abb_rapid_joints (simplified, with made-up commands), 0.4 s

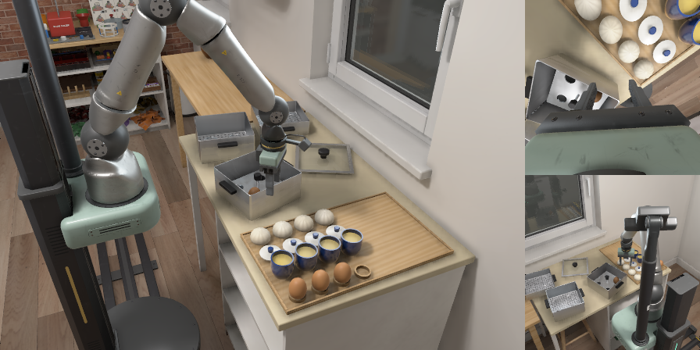R joints 26 25 10 121 -7 35 25, 447 -131 138, 0 0 -100, -61 -79 0, 59. Torso joints 494. Base. Camera 52 -1066 837, 30 78 -55, 93 -37 -1
MoveAbsJ [26.0,24.6,9.5,120.8,-6.6,35.1,25.5], v10, fine, tool0;
g_MoveTo 58.8;
Set_torso [493.6];
Set_base [0.0,0.0,0.0];

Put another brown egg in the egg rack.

MoveAbsJ [35.6,32.1,9.6,109.5,-8.0,39.0,16.2], v300, fine, tool0;
